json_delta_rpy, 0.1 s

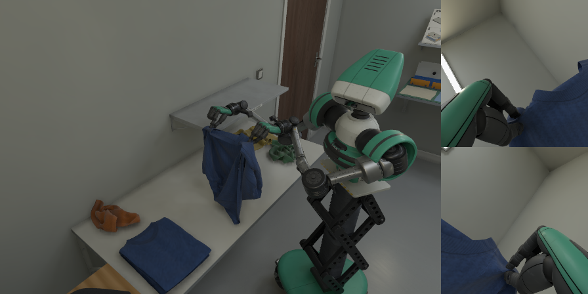R 583 -323 457, 73 35 -58, 52 26 81, 0, tips 14 31 124, 18 43 123, 6 45 63, -10 43 56, -22 42 51. L 449 -125 459, 79 20 -58, -56 -14 -82, 0, tips 13 -34 124, 17 -50 125, 6 -45 63, -10 -43 56, -22 -42 51. Base. Camera 889 983 1170, -22 -82 -53, -96 27 -2

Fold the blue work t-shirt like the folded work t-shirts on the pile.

{"right": {"position": {"x": 1.1, "y": 1.3, "z": 0.4}}, "left": {"position": {"x": 1.6, "y": 1.2, "z": 0.3}}, "base": {"forward": -1.4, "left": -1.4, "turn_left": 0.0}}
